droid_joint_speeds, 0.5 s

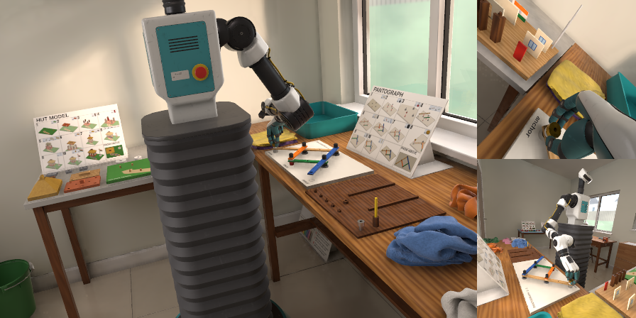R joints -4 32 94 36 -52 -7, 426 -398 59, 0 0 -100, 99 13 0, 18, tips 15 31 124, 24 63 125, 6 63 125, -10 41 57, -21 41 52. Torso joints 443. Base. Camera -1267 114 634, 92 -18 -34, -24 -96 -12

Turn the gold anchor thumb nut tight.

[0.21, -0.56, -0.20, -1.58, -0.56, 1.96, 0.97, 0.000, 0.000, 0.000, 0.000, 0.000, 0.000, 0.000, 0.000, 0.000, -0.002, 0.002, -0.001, -0.001, 0.002, -0.003, 0.000, 0.000, 0.000, 0.000]
